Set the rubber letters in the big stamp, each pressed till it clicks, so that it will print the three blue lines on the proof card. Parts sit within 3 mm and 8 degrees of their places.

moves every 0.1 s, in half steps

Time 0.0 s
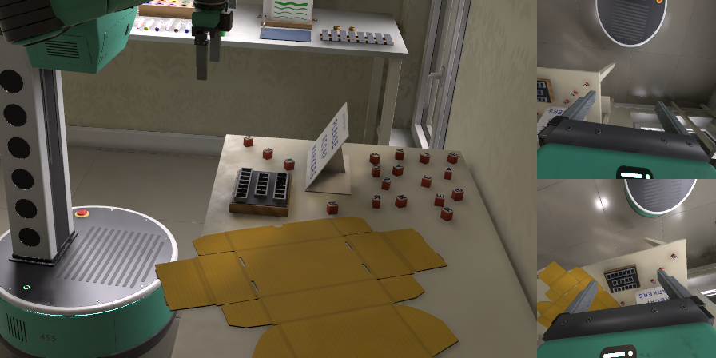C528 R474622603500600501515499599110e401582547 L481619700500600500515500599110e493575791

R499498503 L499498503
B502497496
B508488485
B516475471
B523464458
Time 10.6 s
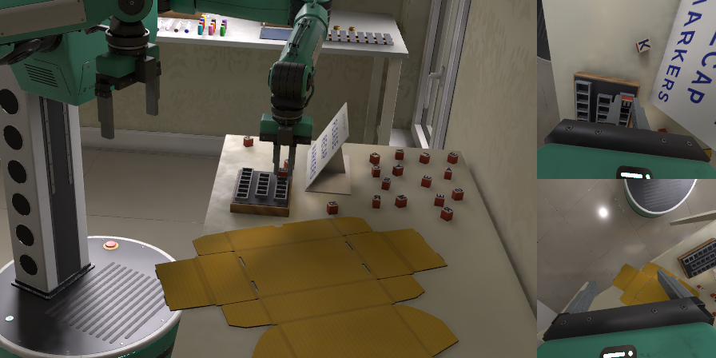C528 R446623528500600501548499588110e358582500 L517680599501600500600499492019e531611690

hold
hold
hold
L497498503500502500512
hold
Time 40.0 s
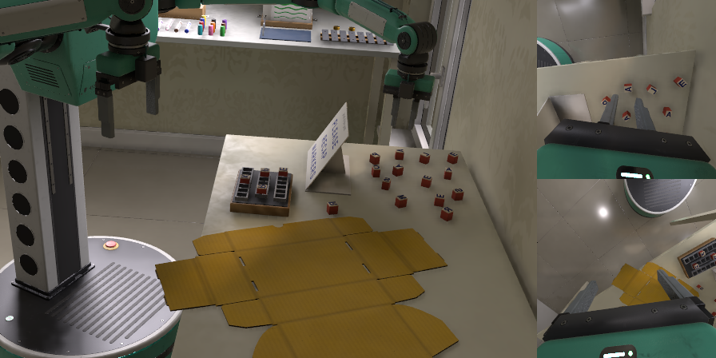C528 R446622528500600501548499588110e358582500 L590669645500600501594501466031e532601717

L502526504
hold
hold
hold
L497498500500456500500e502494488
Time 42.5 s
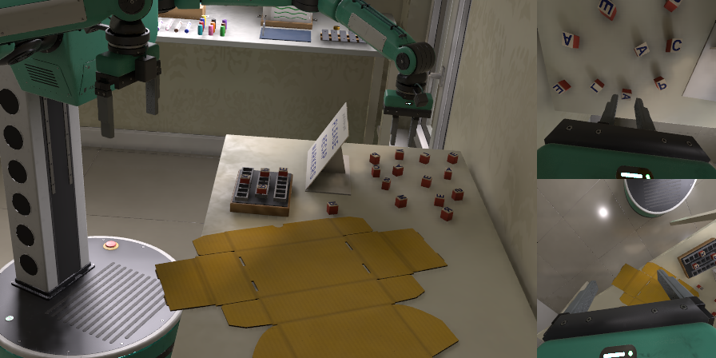C528 R446622528500600501548499588110e358582500 L591679644500600501400500510031e533602713

hold
L500514500498498499500
L498528499498494499500
L498530499
L500522500
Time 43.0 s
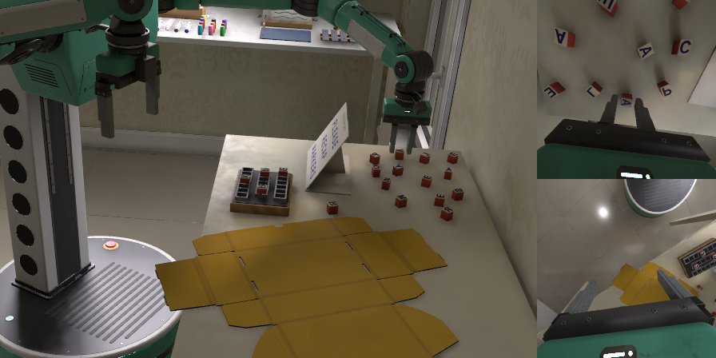C528 R446622528500600501548499588110e358582500 L591685644500600501400500507031e533605713

L499512502
hold
hold
L499498502500500500469
hold
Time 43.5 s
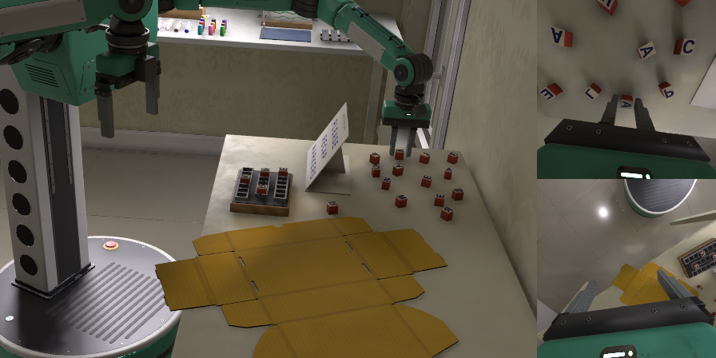C528 R446622528500600501548499588110e358582500 L591686644500600501400500507020e533606712

hold
hold
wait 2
L499472502
L497444500500502500500
L493416499500516500500e500462503
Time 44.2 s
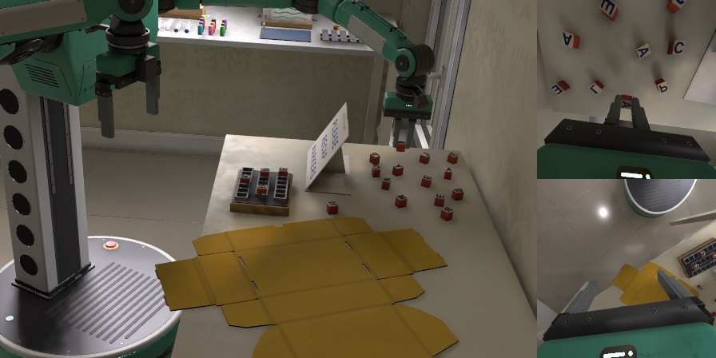C528 R446622528500600501548499588110e358582500 L591678643500600501400500510019e533604713

L487398494502534501500e498452499
L473384485502554504500e497448495
L457380474503570505500e495448490
L443388462503580505500e496452480
L430406453503588505500e496460473
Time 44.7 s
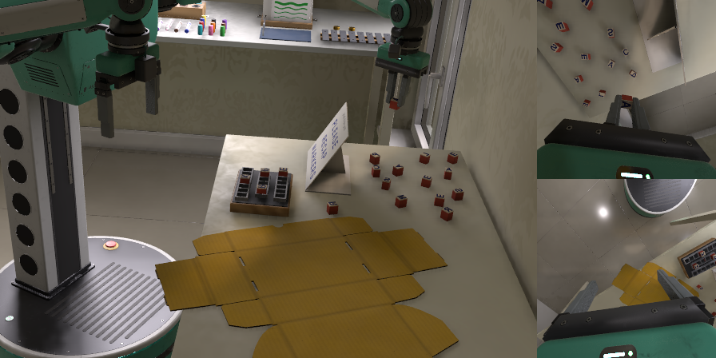C528 R446622528500600501548499588110e358582500 L580648636498600504425496566019e531589713

L423426448502592507500e496470471
L419440444502594510500e496476465
L413456442502596510500e498484456
L411470441501596511500e498490453
L410484439500596513500e499500449
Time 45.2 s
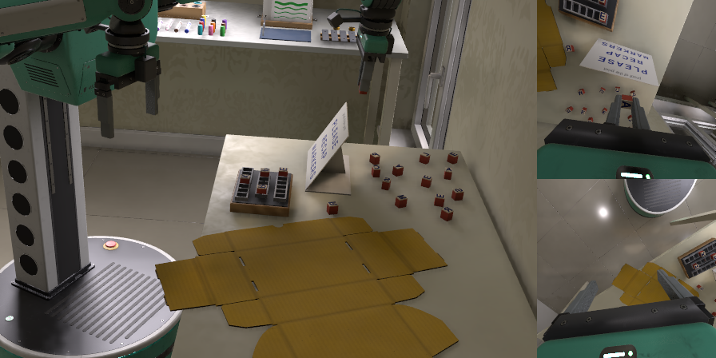C528 R446622528500600501548499588110e358582500 L557635619495599509507492599019e530582704

L408492438500594513500e497504448
L410506439498594514500e498512441
L411518440497594516500e496516439
L413534442496592515500
L413548442496592515500
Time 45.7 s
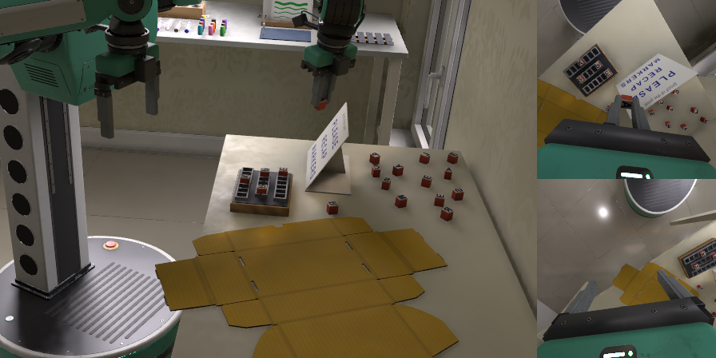C528 R446622528500600501548499588110e358582500 L532640602491599513583500556019e529586689

L420566445496588515500
L428584452494584516500e492554438
L445598463496570515500e492558451
L463600476497552510500e493562462
L478586489498530506500e495554478
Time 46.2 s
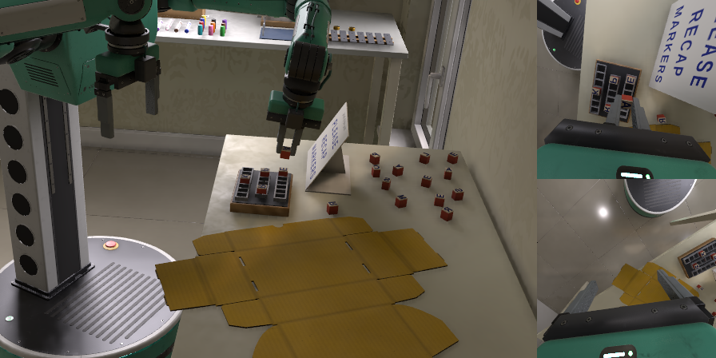C528 R446622528500600501548499588110e358581500 L517665591489598517599513494019e528601674

L490562497e498534487
L497532500
hold
L500498503
hold
hold
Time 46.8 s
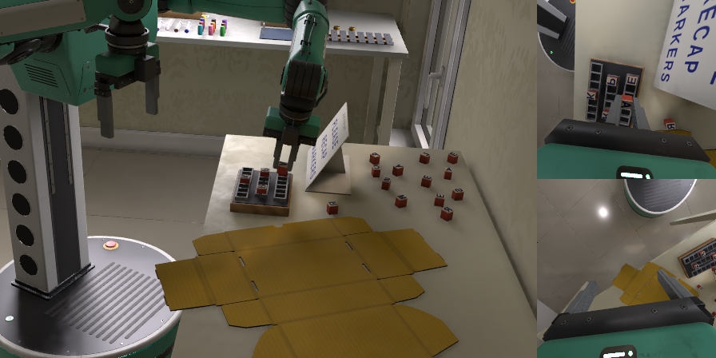C528 R446622528500600501548499588110e358582500 L516672590489598517599513492019e527605673

hold
L502514501
L502528501
L500526500
L500516500498498499500
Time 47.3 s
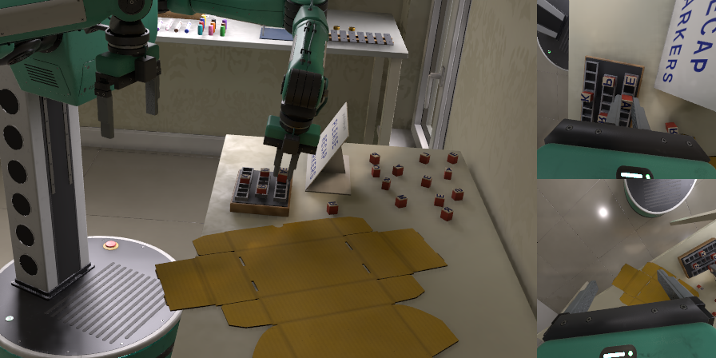C528 R446622528500600501548499588110e358582500 L517677590489598517599513492019e527608672

hold
L502500501497500500500
L503500500493500496500
L501502498487500491500
L500504503480500486500
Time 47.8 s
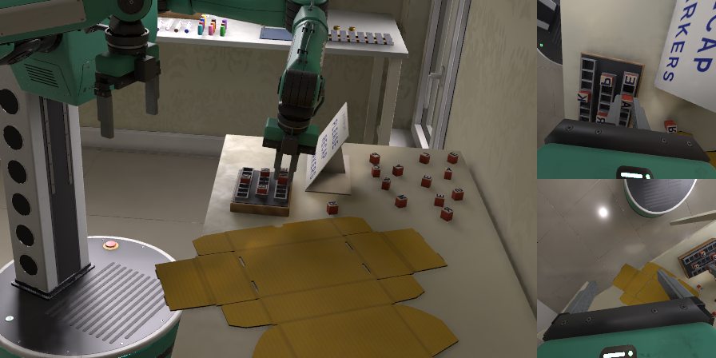C528 R446622528500600501548499588110e358582500 L517678589494599509599507492019e528609675

L498510506477500483500
L496520507485500490500
L496528505495500496500
L497530503
Le498510496
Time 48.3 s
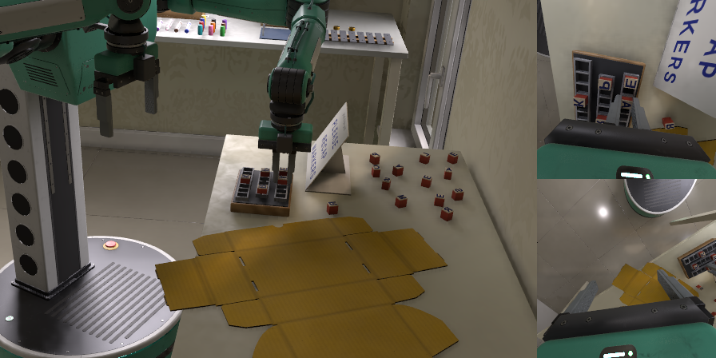C528 R446622528500600501548499588110e358581500 L517680590501600500600499492019e529609680

L496516505
L496500505
L496496505
hold
hold
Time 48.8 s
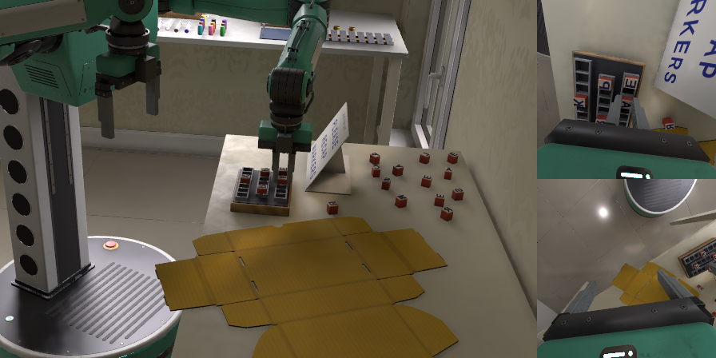C528 R446622528500600501548499588110e358582500 L517680590501600500600499492019e529608681

hold
hold
L500496503502500501512
hold
hold
L499498502
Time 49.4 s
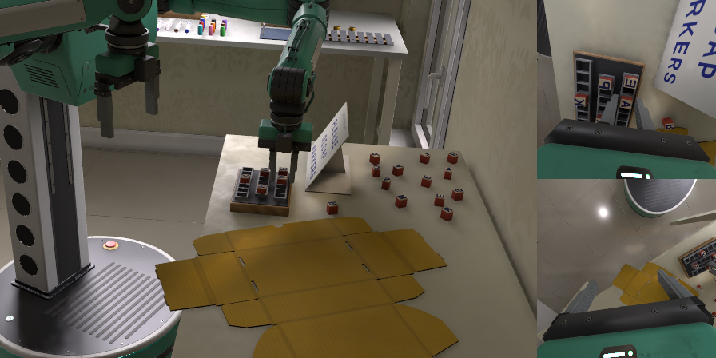C528 R446622528500600501548499588110e358582500 L517679590500600501600500492031e529608680

L499494502
L499474502
L504452498499496502500
L531448482500476503500
L565458463502454504500e490486468
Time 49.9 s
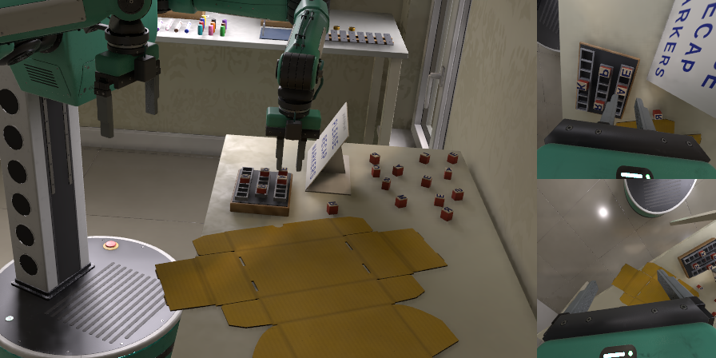C528 R446622528500600501548499588110e358582500 L522670587499600501600501505031e529605679

L599472455502442507500e485492456
L624482459504434508500e481504445
L634492485506430508500e482510450
L633500516506430508500e486510461
L629510552508432506500
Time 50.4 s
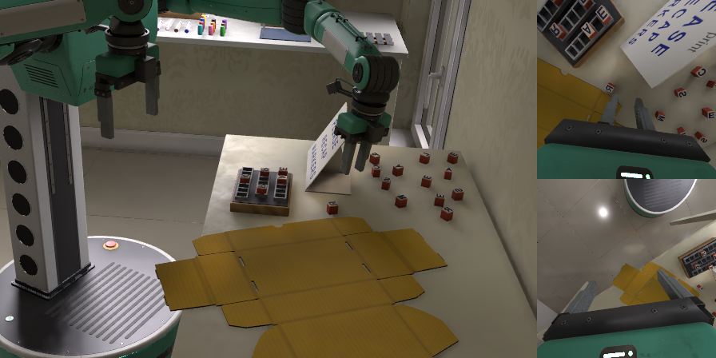C528 R446622528500600501548499588110e358582500 L556667583489599503577507564031e525605667

L614520579509434505500
L593528592509440505500
L568534590507452504500
L542538568506468502500e506518524
L522536539504482501500
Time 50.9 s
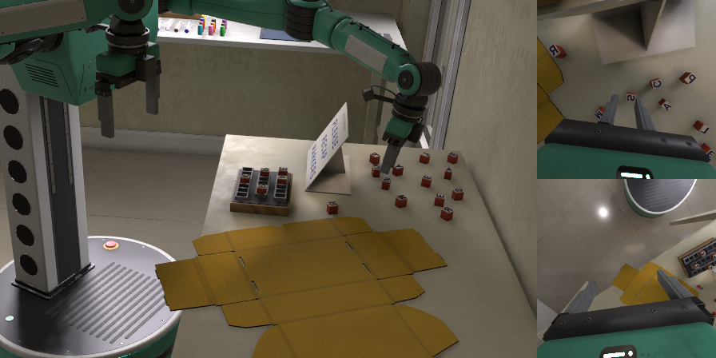C528 R446622528500600501548499588110e358582500 L576676603483598503542504591031e527610674

L507522516501492498500
hold
L499496504500500500500
hold
hold
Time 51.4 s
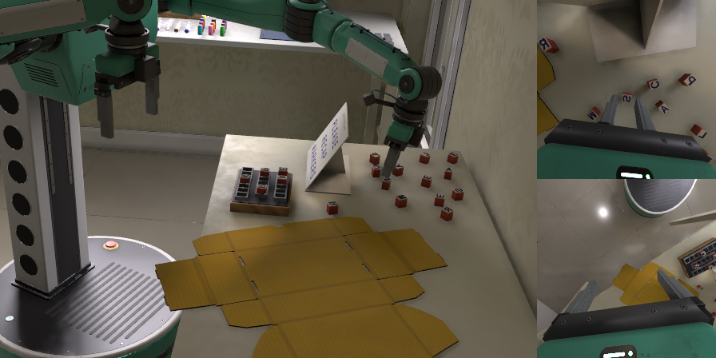C528 R446622528500600501548499588110e358582500 L576678604483598503539504592031e528612675

L497514503500498500500
L497530503
L497532503500498500500
L499524502
L497512503
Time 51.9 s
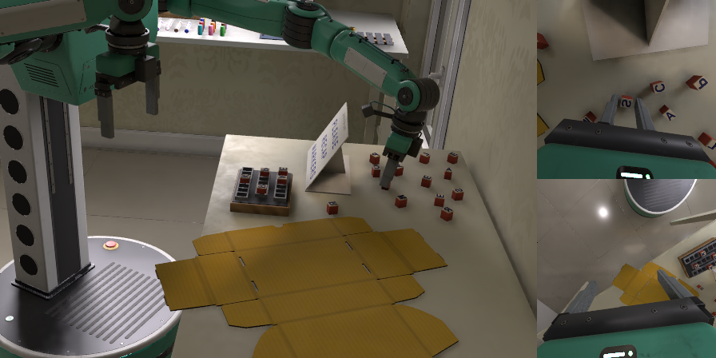C528 R446622528500600501548499588110e358582500 L576685604483598503538503592031e527615674

hold
hold
L499498502500500500469
hold
hold
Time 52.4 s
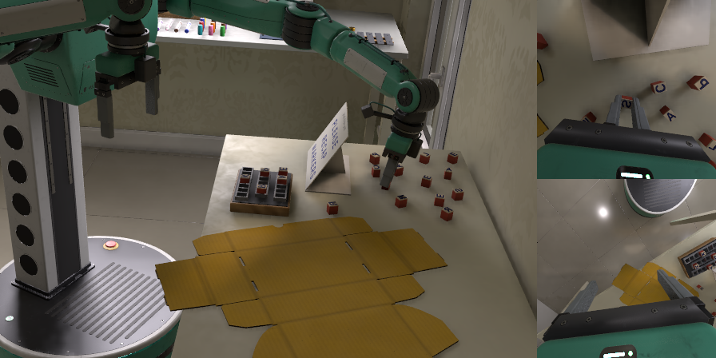C528 R446622528500600501548499588110e358582500 L576685604483598504538503592019e527616674

hold
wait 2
L499472504
L496448499498504499500
L481434476496522499500
L459438452494540500500
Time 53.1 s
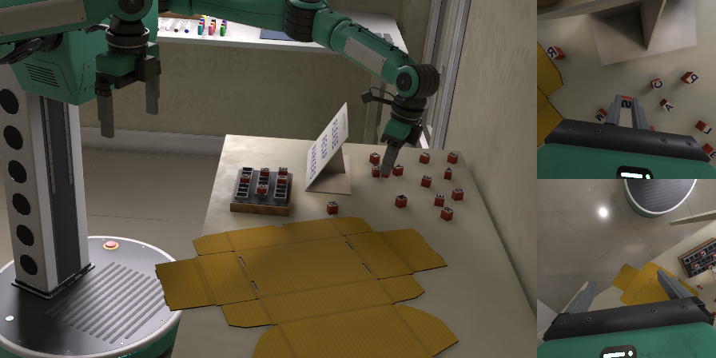C528 R446622528500600501548499588110e358582500 L573675601484599503548505587019e527611674

L432444426492556501500e485474456
L408460417489564501500e485474456
L386472430489568501500
L373482458489570501500
L369492494487570502500
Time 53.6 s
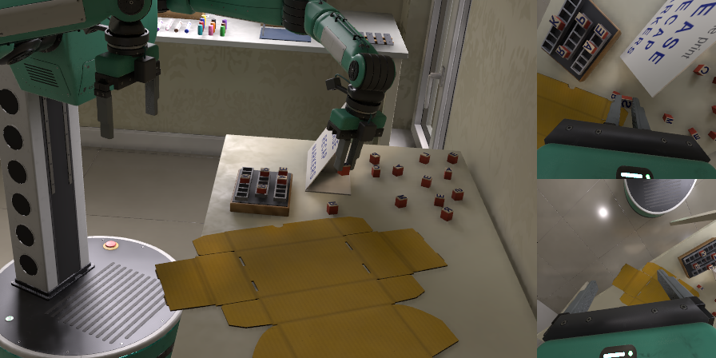C528 R446622528500600501548499588110e358581500 L544666583486599504591512541019e526605669

L369500525490568502500e517504551
L382510546492560504500e517504557
L401516555493552502500
L433522548496536502500
L459524533497522503500
